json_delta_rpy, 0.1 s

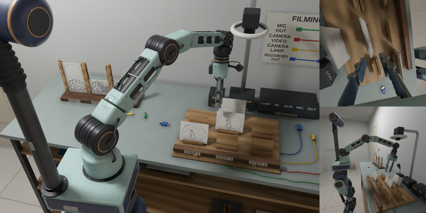R 495 -382 156, -26 -1 -96, -96 9 26, 40. Base. Camera -671 -372 1021, 77 17 -61, 18 -98 -5

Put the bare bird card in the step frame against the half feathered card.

{"arm": {"position": {"x": -5.6, "y": -16.1, "z": -2.6}, "rotation": {"roll": 0.3, "pitch": 0.1, "yaw": -0.3}, "grip": 0.28}}
